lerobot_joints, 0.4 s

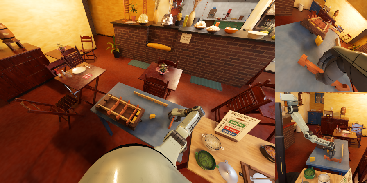R joints 56 38 51 36 -98 -103, 493 -409 48, 0 0 -100, 66 75 0, 26, tips 19 34 149, 31 79 149, 8 79 149, -14 48 80. Torso joints 745. Base. Head -7 46. Camera 110 -10 887, 69 -8 -72, -12 -99 0
{"j1.pos": 56.0, "j2.pos": 37.9, "j3.pos": 50.8, "j4.pos": 36.0, "j5.pos": -97.8, "j6.pos": -102.7, "grip.pos": 22, "thumb_x.pos": 19.5, "thumb_y.pos": 33.9, "thumb_z.pos": 148.5, "index_x.pos": 31.0, "index_y.pos": 78.9, "index_z.pos": 149.4, "middle_x.pos": 7.9, "middle_y.pos": 78.9, "middle_z.pos": 149.3, "ring_x.pos": -13.6, "ring_y.pos": 48.4, "ring_z.pos": 79.5, "t1.pos": 745.2, "forward.pos": 0.0, "left.pos": 0.0, "turn_left.pos": 0.0, "pan.pos": -7.0, "tilt.pos": 46.0}

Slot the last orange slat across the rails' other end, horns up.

{"j1.pos": 56.0, "j2.pos": 37.9, "j3.pos": 50.1, "j4.pos": 35.9, "j5.pos": -97.1, "j6.pos": -103.2, "grip.pos": 22, "thumb_x.pos": 19.5, "thumb_y.pos": 34.9, "thumb_z.pos": 148.5, "index_x.pos": 31.0, "index_y.pos": 79.0, "index_z.pos": 149.4, "middle_x.pos": 8.0, "middle_y.pos": 77.9, "middle_z.pos": 149.3, "ring_x.pos": -13.6, "ring_y.pos": 48.5, "ring_z.pos": 79.3, "t1.pos": 745.2, "forward.pos": 0.0, "left.pos": 0.0, "turn_left.pos": 0.0, "pan.pos": -6.9, "tilt.pos": 46.0}
